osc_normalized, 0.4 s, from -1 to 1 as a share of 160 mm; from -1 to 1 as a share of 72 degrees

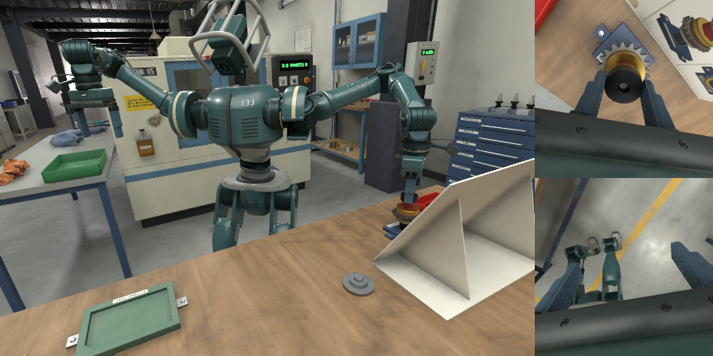R 382 -291 322, 0 0 -100, 0 -100 0, 110. L 218 554 117, 0 1 -100, 97 -25 0, 43. Base. Camera 992 395 456, -89 -29 -36, -29 96 -6

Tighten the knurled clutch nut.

[0.000, 0.000, 0.000, 0.000, 0.000, 0.000, -1.00, -0.005, 0.002, -0.001, -0.009, 0.010, -0.623, 0.45, 0.000, 0.000, 0.000]
